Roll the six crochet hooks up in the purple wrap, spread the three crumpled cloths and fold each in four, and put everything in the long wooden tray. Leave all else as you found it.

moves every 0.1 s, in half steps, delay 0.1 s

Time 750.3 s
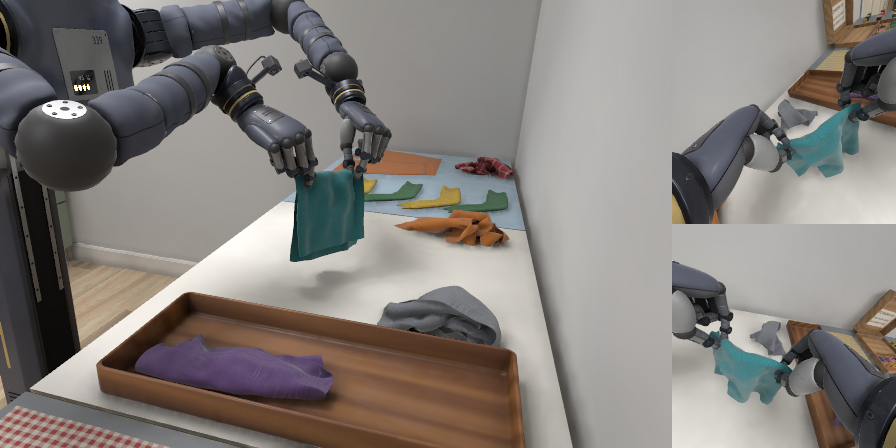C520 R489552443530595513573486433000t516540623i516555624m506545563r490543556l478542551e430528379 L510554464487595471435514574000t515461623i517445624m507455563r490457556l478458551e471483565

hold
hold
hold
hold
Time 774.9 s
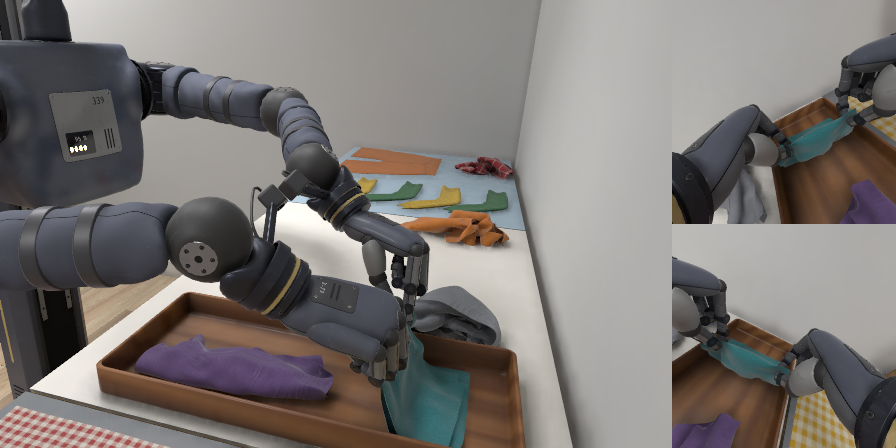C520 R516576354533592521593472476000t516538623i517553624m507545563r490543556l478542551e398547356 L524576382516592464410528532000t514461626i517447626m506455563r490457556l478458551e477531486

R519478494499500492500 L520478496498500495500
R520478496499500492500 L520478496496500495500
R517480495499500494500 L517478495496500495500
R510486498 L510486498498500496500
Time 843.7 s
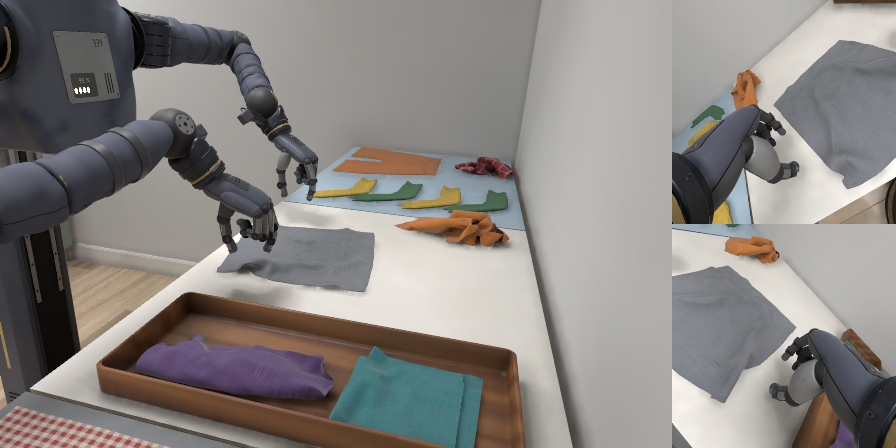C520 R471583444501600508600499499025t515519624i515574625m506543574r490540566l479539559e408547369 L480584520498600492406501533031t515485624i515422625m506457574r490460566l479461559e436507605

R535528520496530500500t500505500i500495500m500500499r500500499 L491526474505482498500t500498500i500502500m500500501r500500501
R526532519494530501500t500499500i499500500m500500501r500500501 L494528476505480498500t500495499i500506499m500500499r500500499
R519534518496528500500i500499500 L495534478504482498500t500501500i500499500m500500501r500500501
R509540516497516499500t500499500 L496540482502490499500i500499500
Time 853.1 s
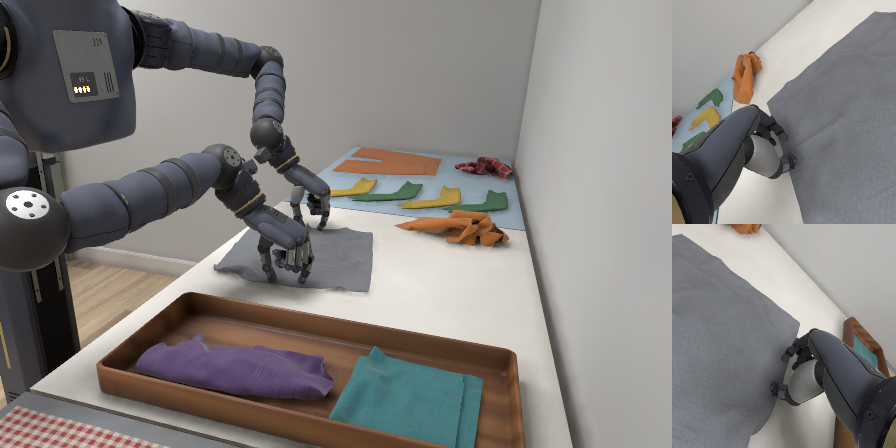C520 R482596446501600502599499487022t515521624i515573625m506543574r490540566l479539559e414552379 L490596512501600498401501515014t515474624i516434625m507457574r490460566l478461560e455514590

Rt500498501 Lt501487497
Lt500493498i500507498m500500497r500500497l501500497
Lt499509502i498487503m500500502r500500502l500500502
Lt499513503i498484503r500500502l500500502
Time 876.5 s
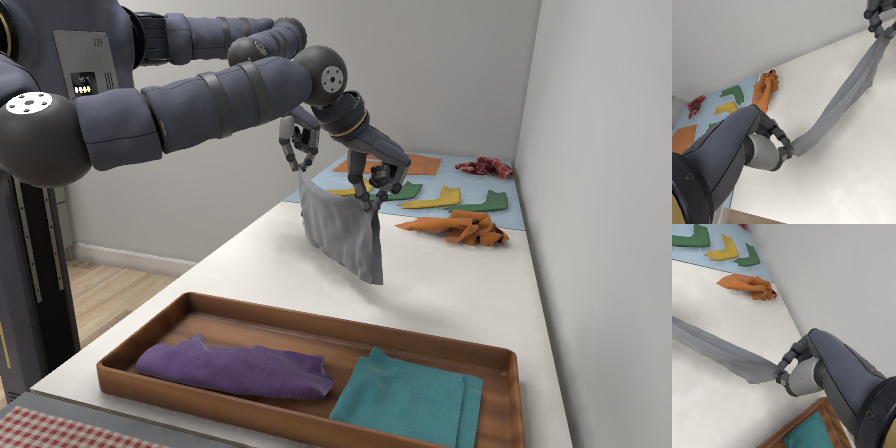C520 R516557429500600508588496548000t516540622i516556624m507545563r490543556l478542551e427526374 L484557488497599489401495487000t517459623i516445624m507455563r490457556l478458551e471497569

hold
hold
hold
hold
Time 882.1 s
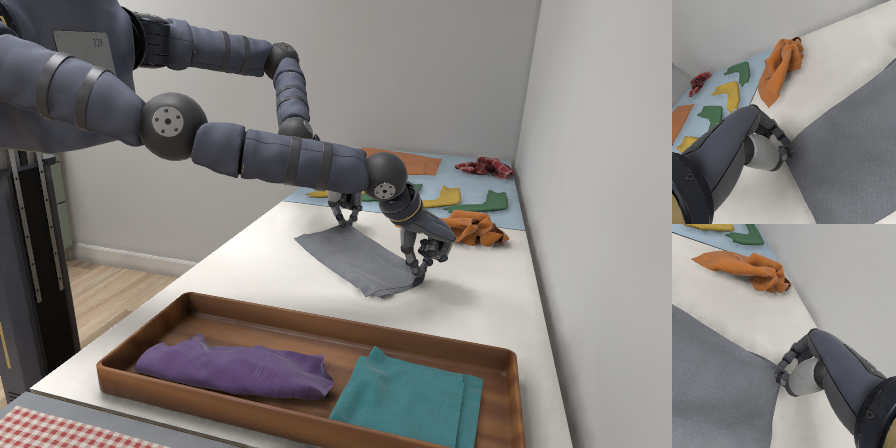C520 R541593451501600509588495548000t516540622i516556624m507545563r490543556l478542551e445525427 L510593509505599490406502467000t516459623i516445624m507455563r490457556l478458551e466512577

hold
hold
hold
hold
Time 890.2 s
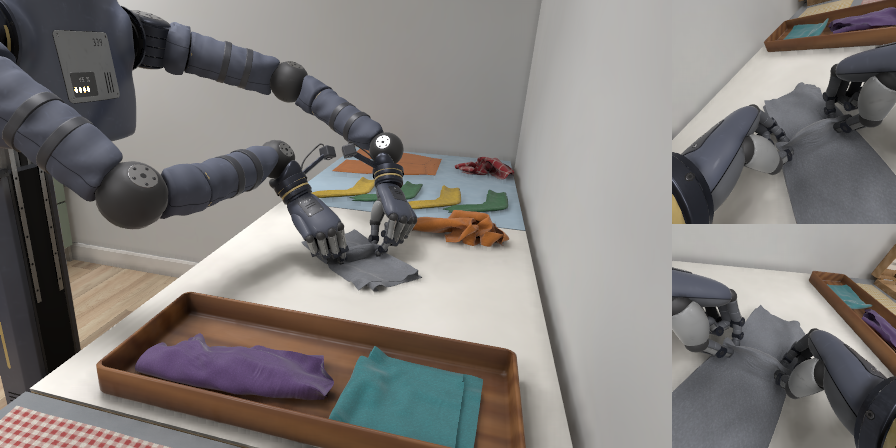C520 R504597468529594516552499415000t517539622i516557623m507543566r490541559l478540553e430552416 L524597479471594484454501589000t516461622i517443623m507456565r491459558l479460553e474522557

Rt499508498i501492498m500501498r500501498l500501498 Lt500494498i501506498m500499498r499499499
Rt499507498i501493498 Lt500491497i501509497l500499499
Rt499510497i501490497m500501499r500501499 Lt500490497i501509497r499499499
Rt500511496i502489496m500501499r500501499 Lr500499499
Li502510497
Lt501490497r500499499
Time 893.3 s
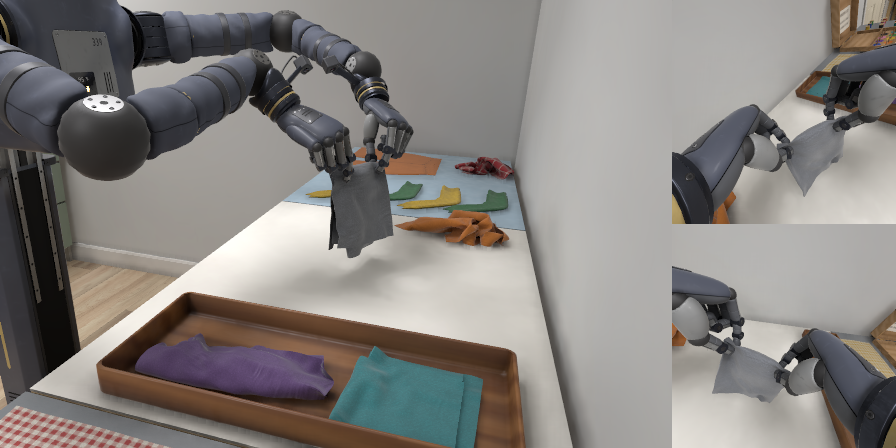C520 R504552453533593518575486436000t517540623i517556624m507545562r490542556l478542551e436527389 L520552470483593467434514574000t516460623i516444624m507455563r490457556l478458551e471494569

L503500503500500500500
L500500500
hold
R497500499
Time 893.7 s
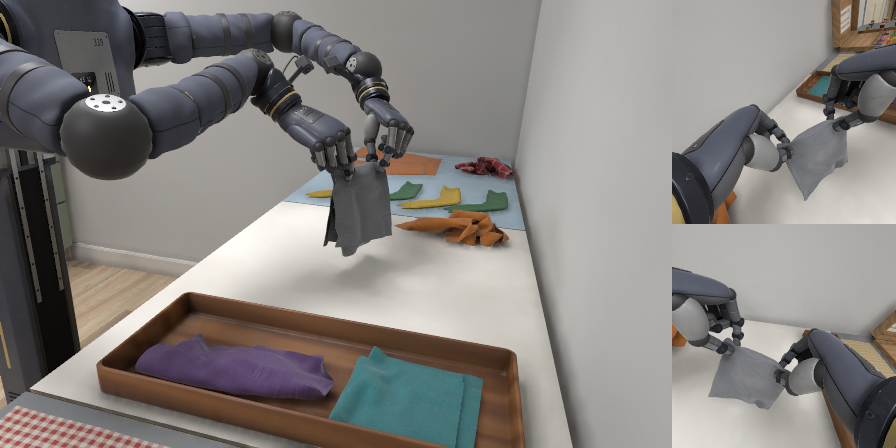C520 R504552453533593518575486435000t517540623i517556624m507545562r490542556l478542551e436527389 L520552470483593467434514574000t516460623i516444624m507455563r490457556l478458551e471494569

L500500500
hold
hold
hold
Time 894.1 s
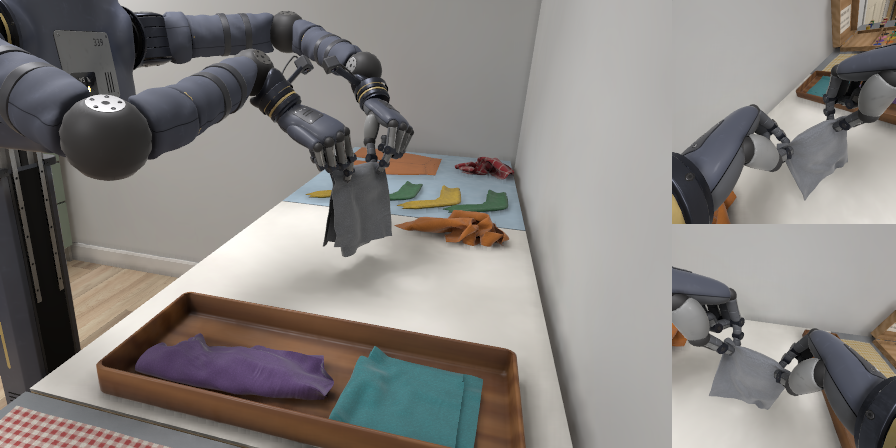C520 R504552453533593518575486435000t517540623i517556624m507545562r490542556l478542551e436527389 L521552470483593467434514574000t516460623i516444624m507455563r490457556l478458551e471494569

hold
hold
hold
hold
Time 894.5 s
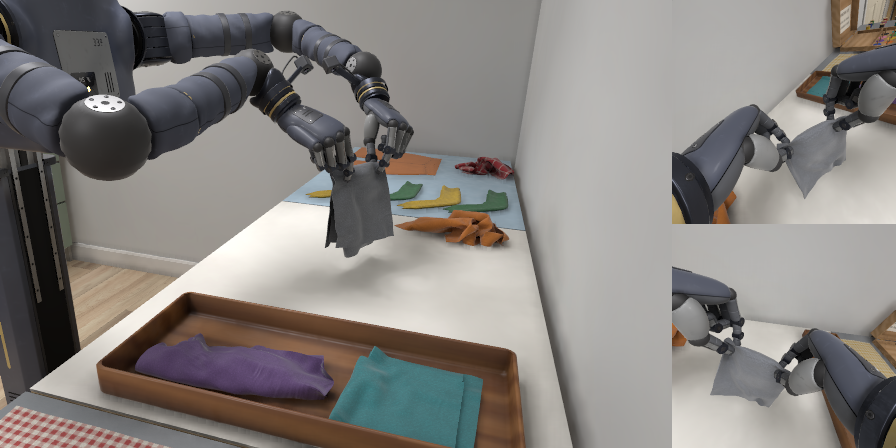C520 R504552453533593518575486435000t517540623i517556624m507545562r490542556l478542551e436527389 L521552470483593467434514574000t516460623i516444624m507455563r490457556l478458551e471494569

hold
hold
hold
hold
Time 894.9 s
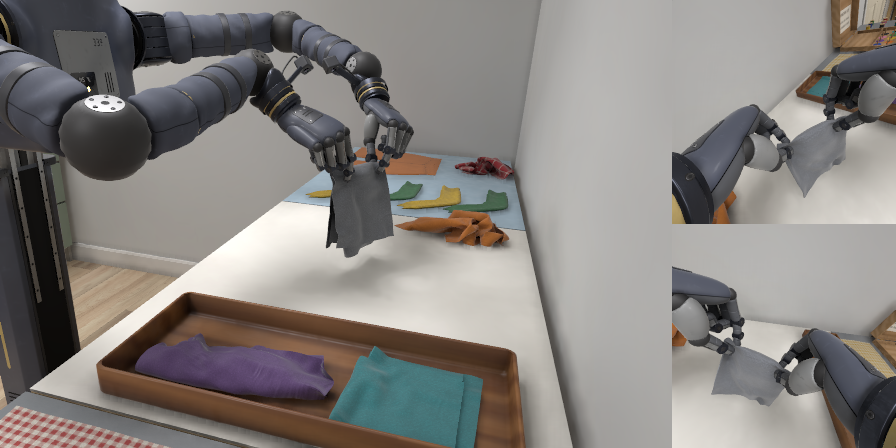C520 R504552453533593518575486435000t517540623i517556624m507545562r490542556l478542551e436527389 L520552470483593467434514574000t516460623i516444624m507455563r490457556l478458551e471494569

hold
hold
hold
hold
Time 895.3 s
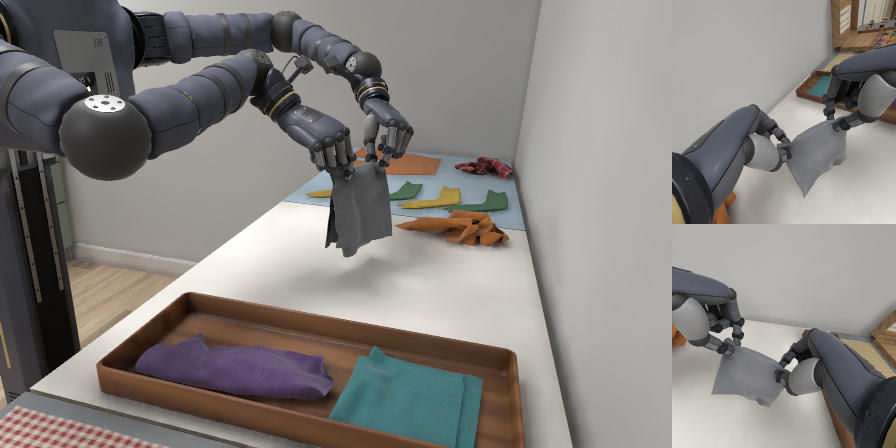C520 R504552453533593518575486435000t517540623i517556624m507545562r490542556l478542551e436527389 L520552470483593467434514574000t516460623i516444624m507455563r490457556l478458551e471494569

hold
hold
hold
hold
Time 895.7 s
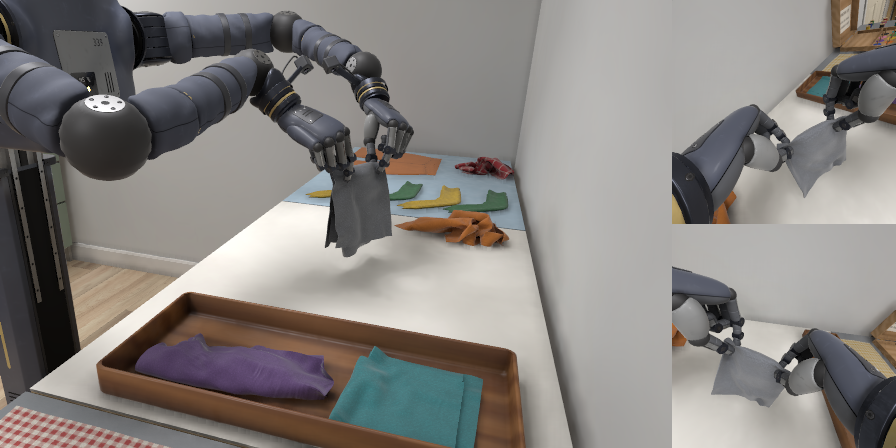C520 R504552453533593518575486435000t517540623i517556624m507545562r490542556l478542551e436527389 L520552470483593467434514574000t516460623i516444624m507455563r490457556l478458551e471494569

B502500497
B509500486
B519499468
R504504494 L504504494 B527499454
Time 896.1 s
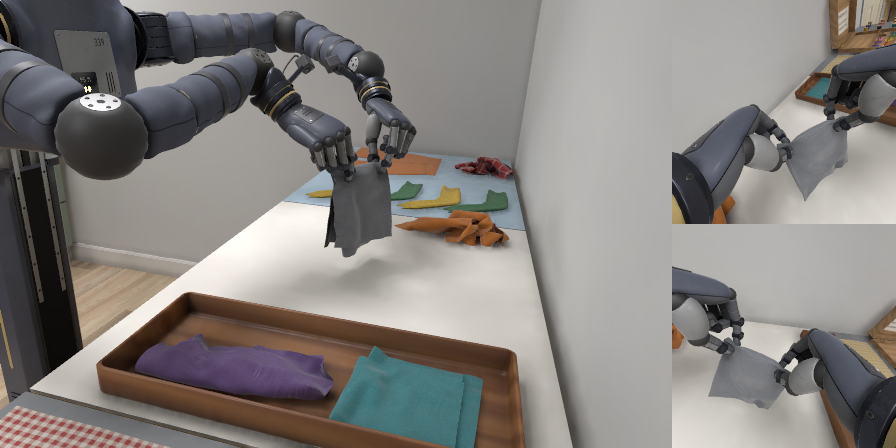C520 R506552443534593515570485431000t517540623i517556624m507545562r490542556l478542551e435527384 L524552459481593468439515578000t516460623i516444624m507455563r490457556l478458551e478494563

B529499453
R502502495 L502502495 B524499462
B513500478
hold
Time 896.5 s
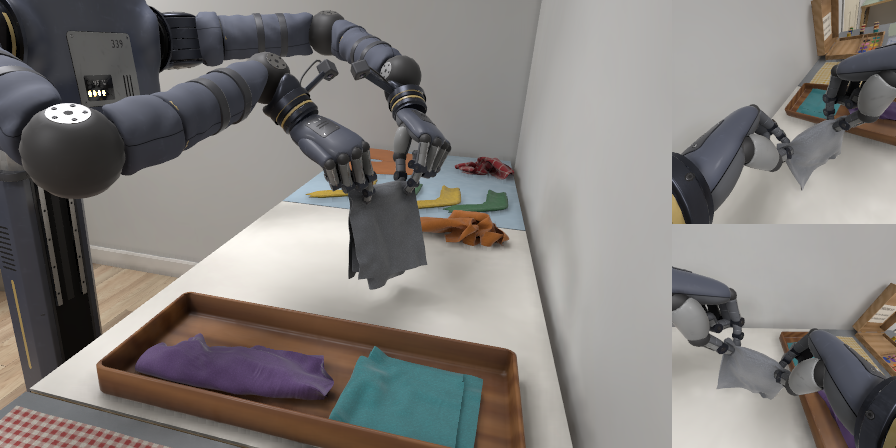C520 R511553425535593513564487424000t517540623i517556624m507545562r490542556l478542551e433527373 L530553439477593471447513584000t516460623i516444624m507455563r490457556l478458551e496494546

R493494510 L494494511
hold
hold
hold
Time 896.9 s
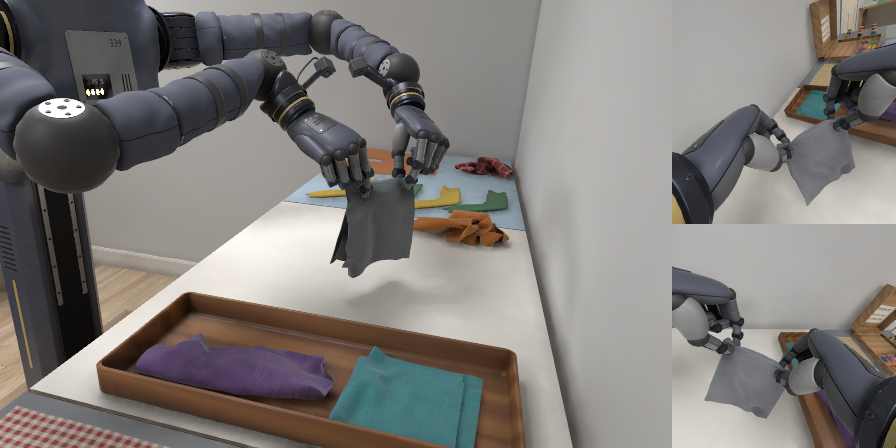C520 R510552427535593512564486424000t517540623i517556624m507545562r490542556l478542551e433527374 L529552441478593470447514583000t516460623i516444624m507455563r490457556l478458551e496494547

L499500498
hold
hold
hold
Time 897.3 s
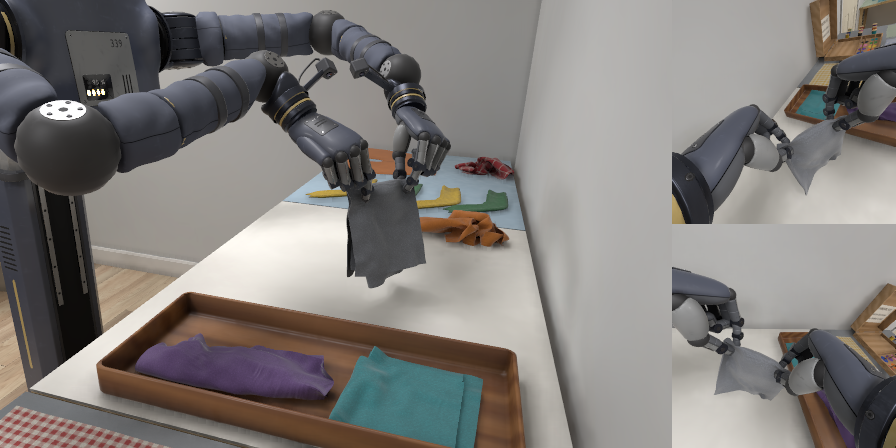C520 R510552427535593512564486424000t517540623i517556624m507545562r490542556l478542551e433527374 L529552441478593470447514583000t516460623i516444624m507455563r490457556l478458551e496494547

hold
hold
R501492467497494497500 L497492473497492497500
R504486435493486494500 L497486443493486494500
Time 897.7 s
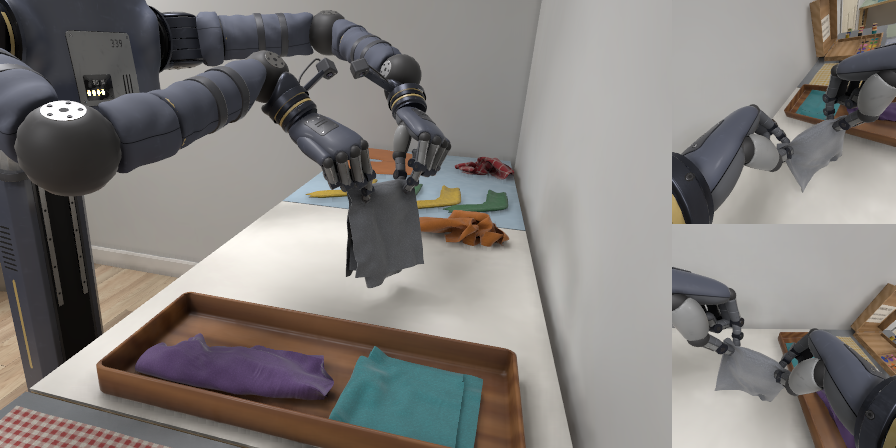C520 R511551422536593512566484427000t517540623i517556624m507545562r490542556l478542551e432527372 L529551437480593468444516581000t516460623i516444624m507455563r490457556l478458551e496493545

R505486417492482492500 L496486427492484492500
R507488416492482492500e447484440 L499490428492482492500
R511490421492482492500e447484445 L502490434490482493500e504466439
R514492426493482490500e448488451 L501490438490482493500e510508452
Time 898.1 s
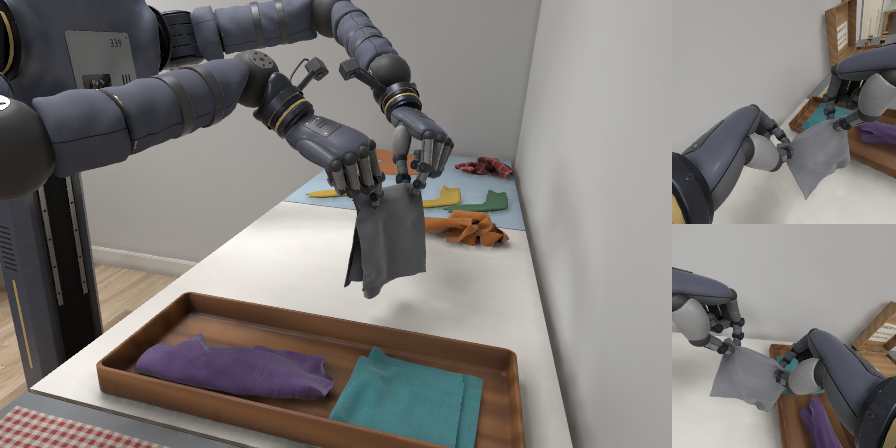C520 R513549404539591511574476438000t517540623i517556625m507545562r490542556l478542551e420524359 L529549421490591460435524572000t516460623i516444624m507455563r490457556l478458551e498484532

R515494426493482490500 L504496439490482493500e512542462
R517496425492482491500 L509496435492482491500e512556462
R519500419492482491500 L509498431491480489500e509562457
R523504418493480488500 L508500429489480490500
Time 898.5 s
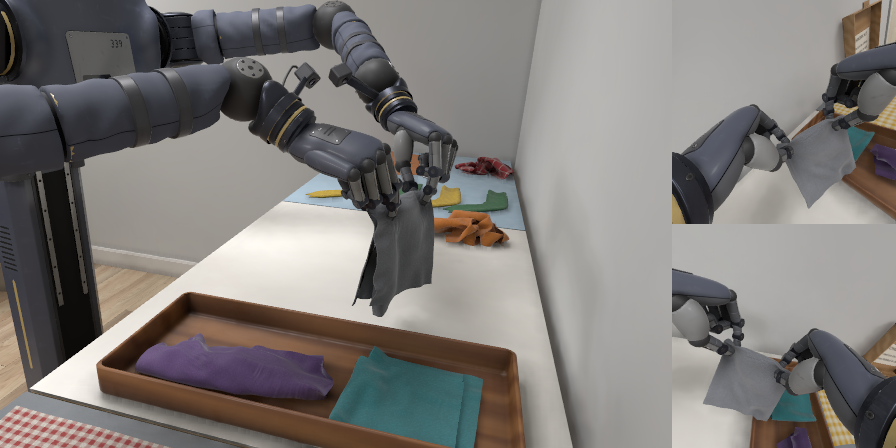C520 R518548387544589512580467450000t517541623i517556625m507545562r490542556l478542551e410522350 L531549406502589454428533561000t516460623i516444624m507455563r490457556l478458551e500494523

R525504417493476488500 L508504429489480490500
R527504416493476488500 L510506428490480487500
R530506419494478485500 L513506429492480486500
R532508425494478485500e490482491 L515508434493482488500e486536428
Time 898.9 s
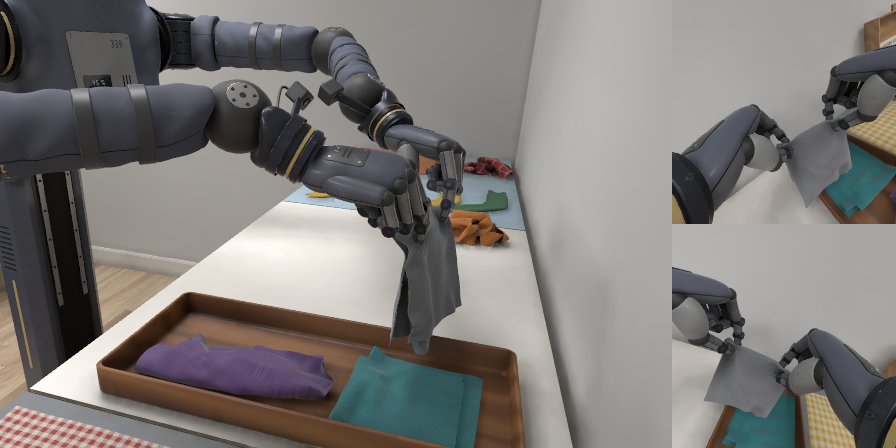C520 R524550370550585516584457467000t517541623i517556625m507545562r490542556l478542551e403521346 L534550391516585449423543547000t515460623i516444624m507455563r490457556l478458551e499506508

R533508435494482487500e505476496 L518508442493484488500e482530434
R533506446496486486500 L520508452493486488500e481532443
R534510459497488488500 L523510464494490487500e483528451
R535510465498492490500 L526512469495492489500e482522460
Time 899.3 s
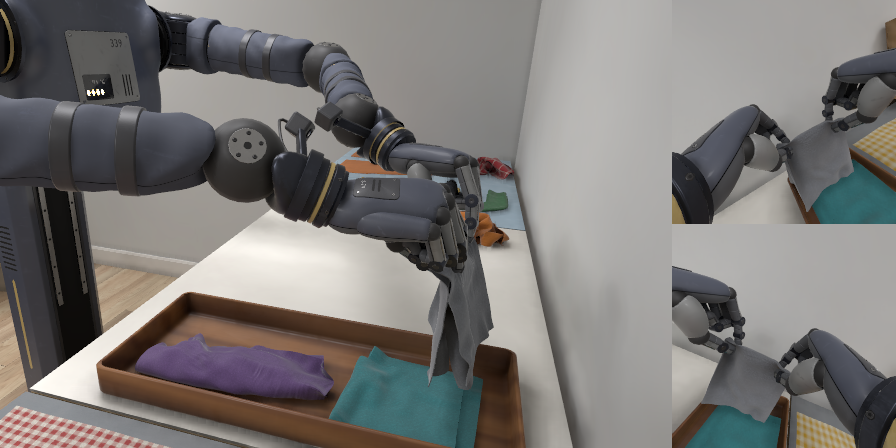C520 R532552358555581519583449477000t517541623i517556625m507545562r490542556l478542551e405515346 L540552381528581448424552538000t515460623i516444624m507455563r490457556l478458551e495512495

R534514472498494490500 L526514474496492491500
R534516474498496490500 L526514475496492491500
R533514477498498490500 L528516479496494491500
R531512482497498493500 L528516485497496493500
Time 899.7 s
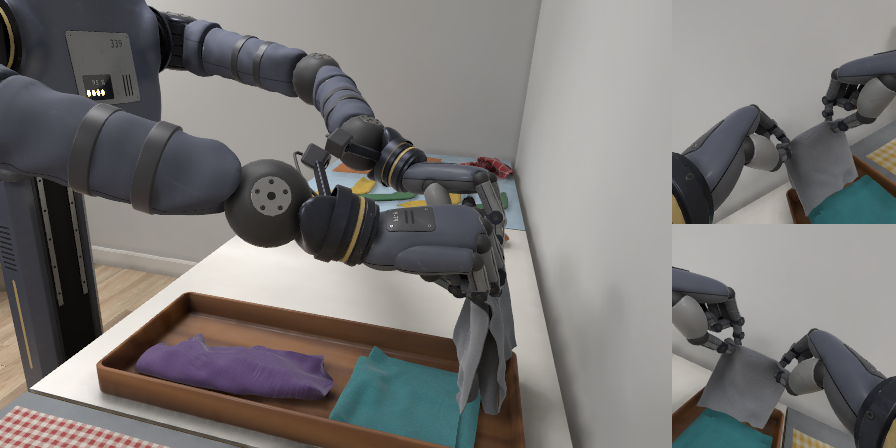C520 R539555353561577519579442481000t517541623i517556625m507545562r490542556l478542551e415507351 L546555375536577447425557533000t515460623i516444624m507455563r490457556l478458551e491517487

R519510489498500496500 L518510492
R507502497499500498500
L498498501497500499500
hold
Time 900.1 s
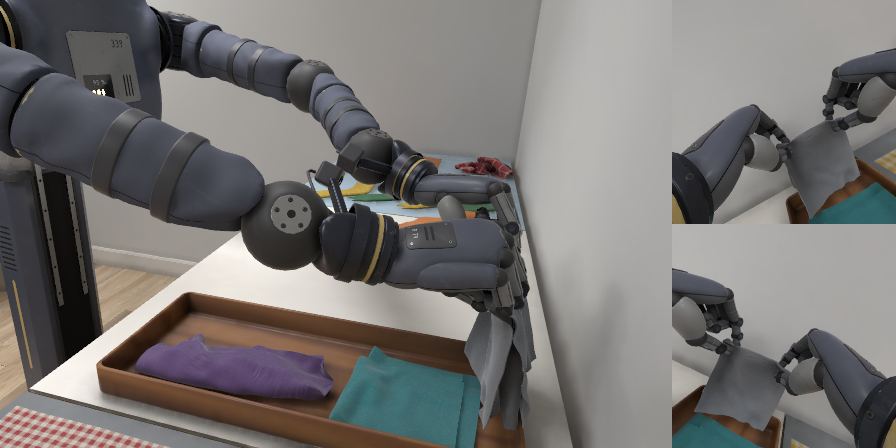C520 R541556352562576519579441481000t517541623i517556625m507545562r490542556l478542551e419506354 L548556375537576446426559532000t515460623i516444624m507455563r490457556l478458551e490519484

L501500502
hold
hold
hold
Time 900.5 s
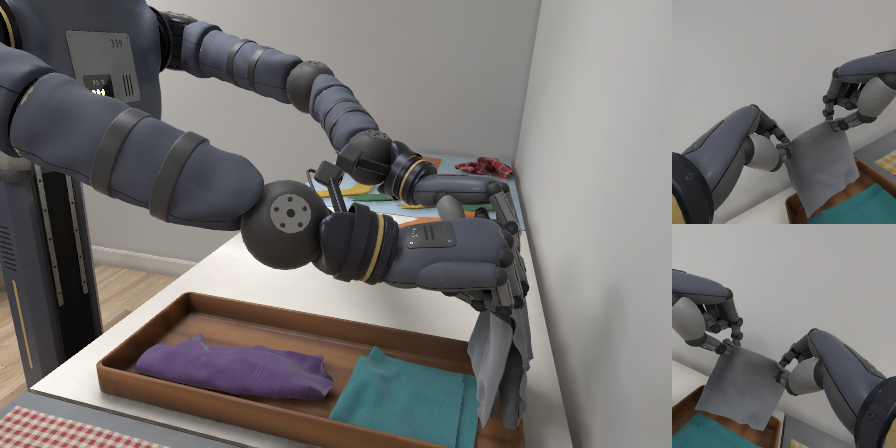C520 R541556352561577519579441481000t517541623i517556625m507545562r490542556l478542551e419506354 L548556375537576446426559532000t515460623i516444624m507455563r490457556l478458551e490519485

L501500502
hold
hold
hold
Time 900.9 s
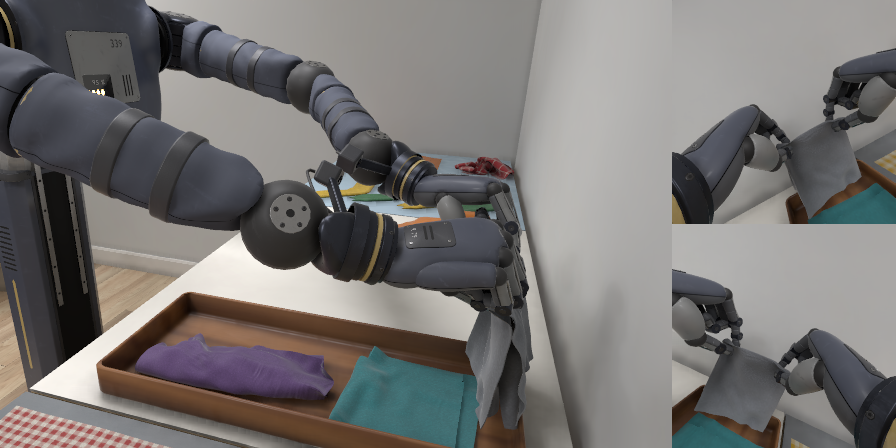C520 R541556352561577519579441481000t517541623i517556625m507545562r490542556l478542551e419506354 L548556375537576446426559532000t515460623i516444624m507455563r490457556l478458551e490519485

hold
hold
hold
R509504496499500498500 L509502496498498496500
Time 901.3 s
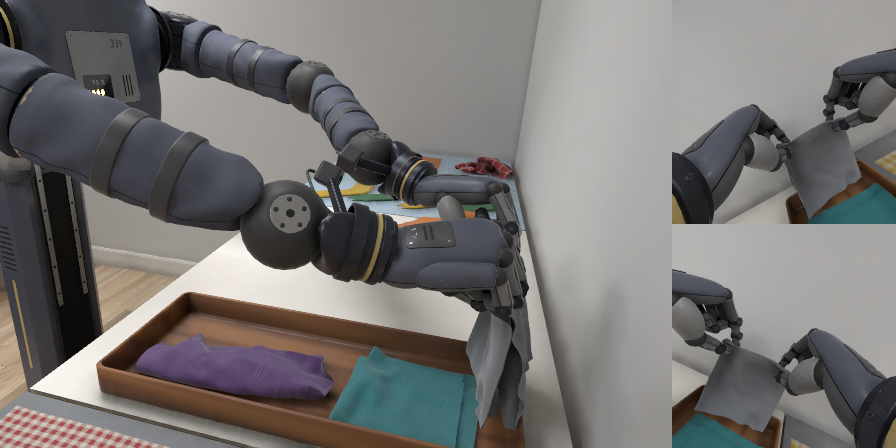C520 R541556352561577519579441481000t517541623i517556625m507545562r490542556l478542551e419506354 L548556375537576446426559532000t515460623i516444624m507455563r490457556l478458551e490519485

R519508494499500494500 L518506492498498495500
R517512495 L516512493498498496500
R511514495498500496500 L512514497
R504518498 L504518498
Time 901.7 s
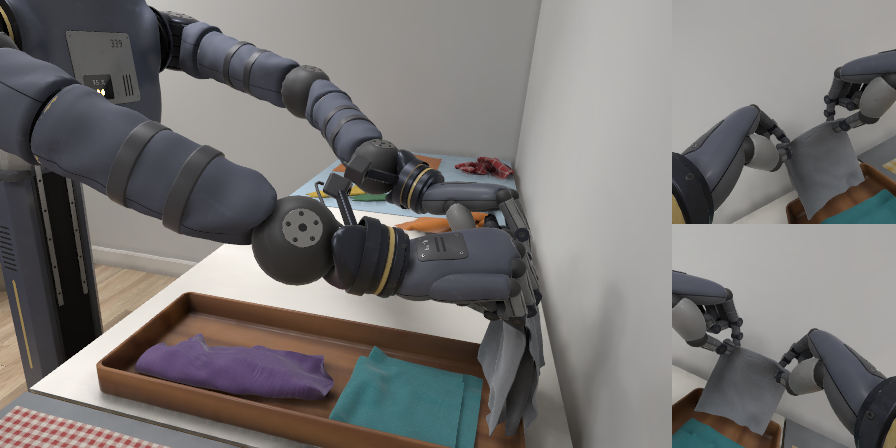C520 R545559350564575518577439482000t517541623i517556625m507545562r490542556l478542551e423509357 L552559373540574446427561530000t515460623i516444624m507455563r490457556l478458551e487522481

R498522501501500502500 L498522501
R498522501502500504500 L496524500502498504500
R496522502501500506500 L495522502502498505500
R486520504501500508500 L486518504503500507500e503496503
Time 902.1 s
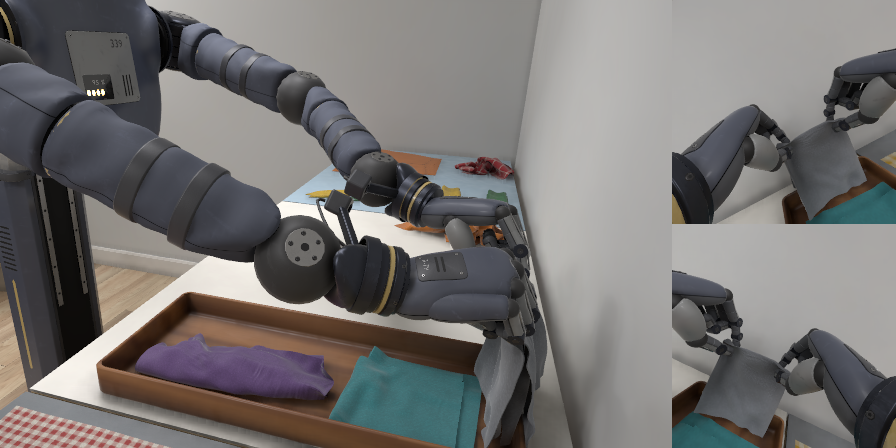C520 R544564351561577519579442481000t517541623i517556625m507545562r490542556l478542551e424511358 L550564374538576447425558530000t515460623i516444624m507455563r490457556l478458551e486524480

R479514507501500508500 L481514506503500507500
R473508508501500508500 L474510509503500507500
R469508509502500510500 L467510510504500509500
R467506510502500510500 L469506509505500511500
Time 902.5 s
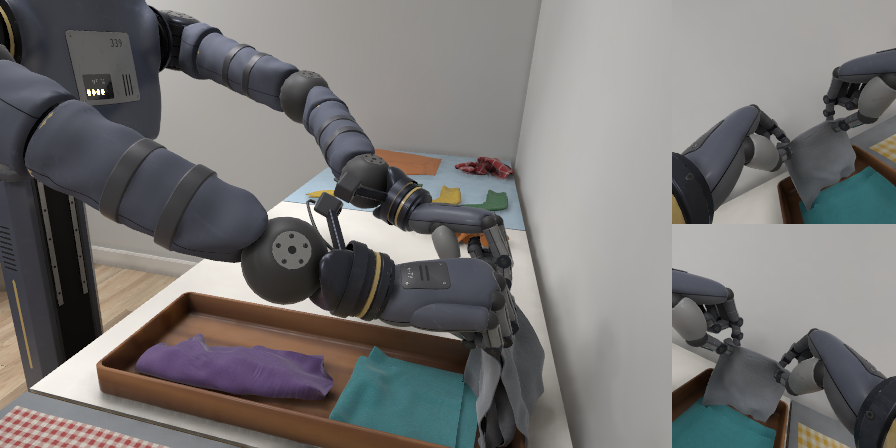C520 R538566352557580520582447481000t517541623i517556625m507545562r490542556l478542551e420509354 L545566375534579449422554532000t515460623i516444624m507455563r490457556l478458551e488524483

R467506510502500510500 L469506509505502511500
R467506510503500512500 L469506509505500511500
R470506511503500512500 L469506509504500509500
R481504506 L481502506502500505500
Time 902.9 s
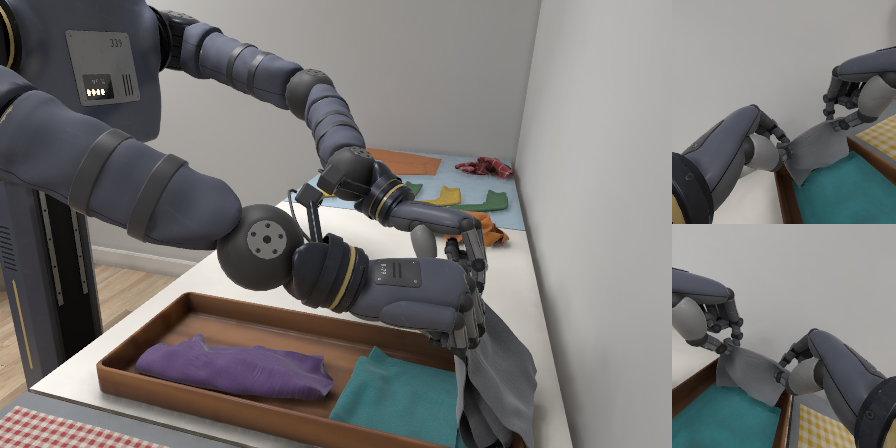C520 R531568354550584521587454479000t517541623i517556625m507545562r490542556l478542551e414507350 L538568378527583452418546534000t515460623i516444624m507455563r490457556l478458551e490523487

Le503488503
hold
hold
hold
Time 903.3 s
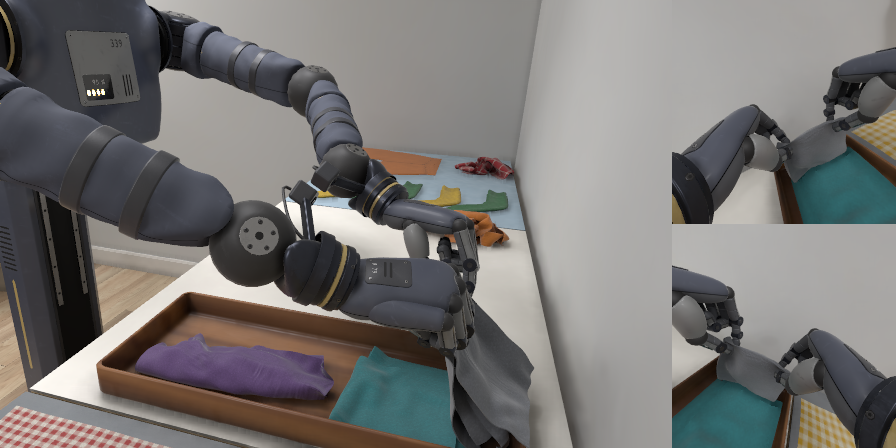C520 R530568355549584521587455479000t517541623i517556625m507545562r490542556l478542551e413507350 L537568378526584452417545534000t515460623i516444624m507455563r490457556l478458551e490521487

hold
R501498502 L500500500
R501498502
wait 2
R485506505502500505500 L486508504502500505500
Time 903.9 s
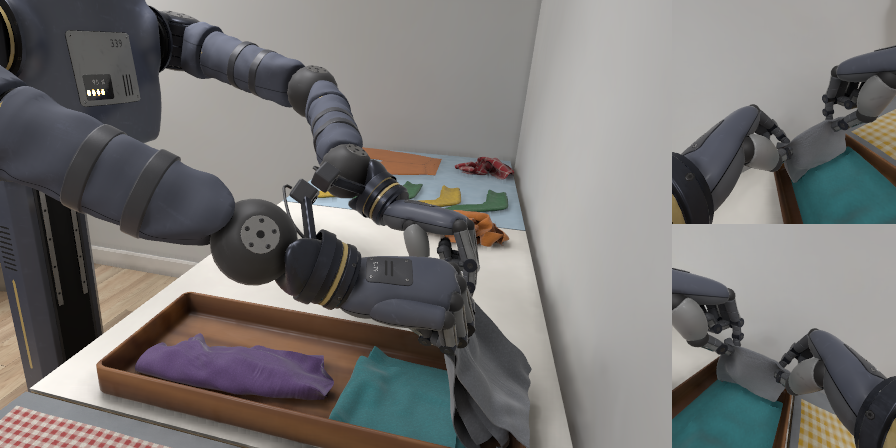C520 R531568355549584521587454479000t517541623i517556625m507545562r490542556l478542551e413507350 L537568377526584452418545534000t515460623i516444624m507455563r490457556l478458551e490521487

R471516508502500510500 L473516508504500509500
R466520508503500512500 L465522511505500511500
R467526510504500514500 L465526511505500511500
R469528509503500512500 L470528511506500513500
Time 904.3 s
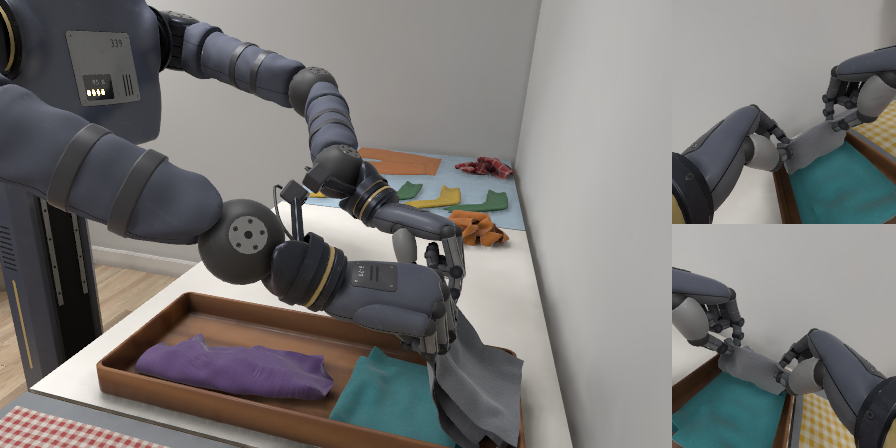C520 R525572356543587523590461478000t517541623i517556625m507545562r490542556l478542551e411505348 L531572379521587454415539535000t515460623i516444624m507455563r490457556l478458551e491523488

R468530512503500512500 L472528510506500513500
R470526511503500512500 L471526508505500511500
R471524508503500512500 L471526508504500509500
R472524510503498512500 L473526508505500511500
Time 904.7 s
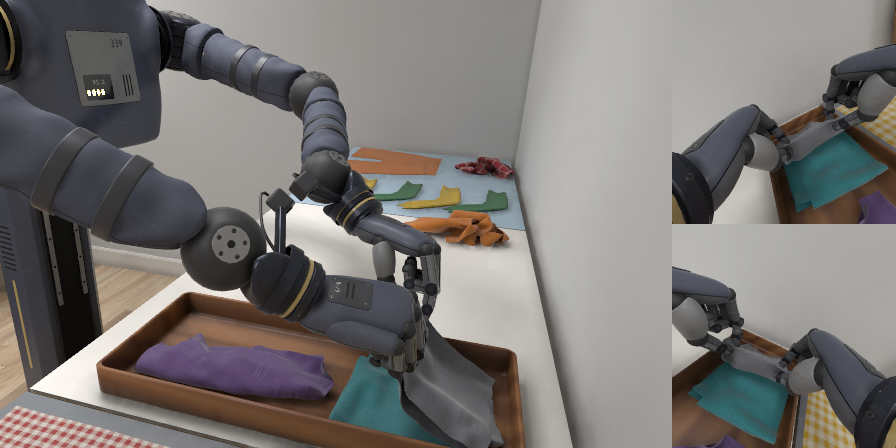C520 R517579359534590525593471477000t517541623i517556625m507545562r490542556l478542551e409504347 L524579381513590458412529536000t515460623i516444624m507455563r490457556l478458551e490525490

R474526509502498510500 L473526508505500511500e499502503
R475524509502500510500 L475522507504502509500
R475526507502500510500 L477522508504500509500
R479522507502500510500 L479524507504500509500
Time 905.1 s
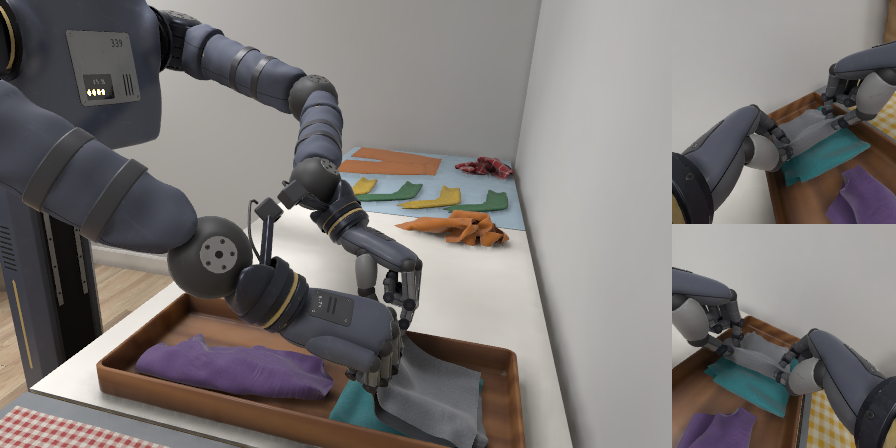C520 R512584360528592527595478477000t517541623i517556625m507545562r490542556l478542551e409501347 L519584383506592461410522537000t515460623i516444624m507455563r490457556l478458551e490526490

R482520508501500508500 L483522505503500507500
R485520506501500506500 L483520505502500505500
R485520505501500506500 L485518505502500505500
R491510504 L492510501
